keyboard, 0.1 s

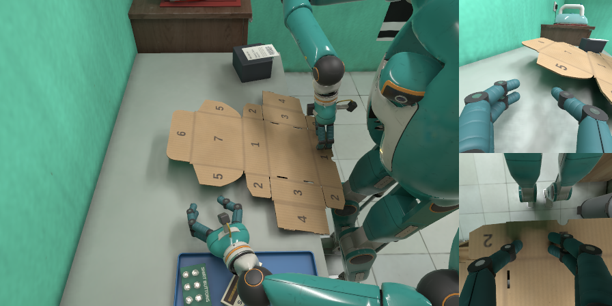R 272 693 657, 13 99 -2, 2 -3 -100, 40, tips 0 -29 146, 12 28 147, -12 27 146. L -47 658 402, -42 25 87, 90 0 44, 50, tips 0 34 145, 12 -33 146, -12 -33 146. Base. Camera 1500, 0 76 65, 100 0 0

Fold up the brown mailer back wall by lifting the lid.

R> f1
